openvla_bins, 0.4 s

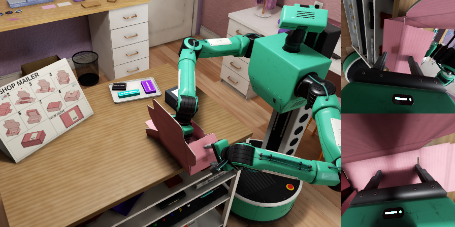R 28 134 1380, -18 81 55, -55 -55 63, 96. L 159 168 1239, -42 12 90, -36 -93 -5, 62. Base. Camera 1864, 3 -77 -64

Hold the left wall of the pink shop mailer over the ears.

128 128 128 128 128 128 224 120 128 142 83 141 107 133 128 128 128
